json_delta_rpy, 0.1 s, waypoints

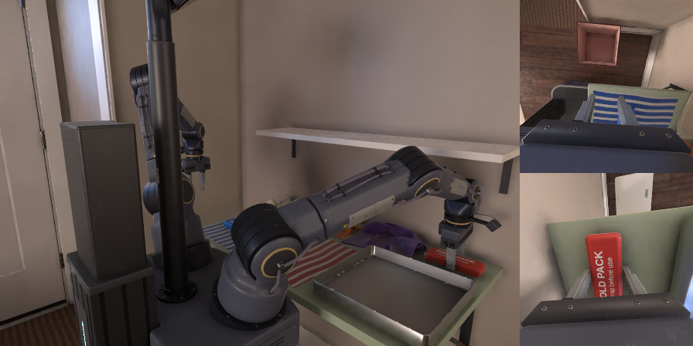R 692 -332 25, 16 0 -99, -99 0 -16, 58. L 301 473 150, 0 0 -100, 100 0 0, 41. Base. Camera -321 -630 489, 64 74 -22, 76 -65 -1

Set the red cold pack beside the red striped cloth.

{"right": {"position": {"x": -7.1, "y": -0.5, "z": 15.0}, "rotation": {"roll": -0.1, "pitch": -4.7, "yaw": -0.5}, "grip": 0.49}, "left": {"position": {"x": -0.4, "y": 0.1, "z": 0.1}, "rotation": {"roll": 0.0, "pitch": -0.1, "yaw": 0.9}}, "base": {"forward": -0.1, "left": 0.2, "turn_left": 0.0}}
